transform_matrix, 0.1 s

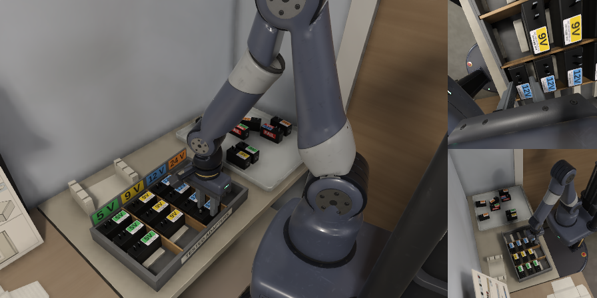R 340 28 60, -1 0 -100, 99 -16 -1, 31. Base. Camera 52 535 705, 35 -71 -62, -89 -46 3
matrix: 0.165 0.986 -0.006 0.340 0.986 -0.165 -0.004 0.028 -0.005 -0.005 -1.000 0.060; gripper: 0.031
base: 0.000 0.000 0.000

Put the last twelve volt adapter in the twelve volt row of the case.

matrix: 0.163 0.987 -0.005 0.340 0.987 -0.163 -0.004 0.027 -0.005 -0.004 -1.000 0.055; gripper: 0.022
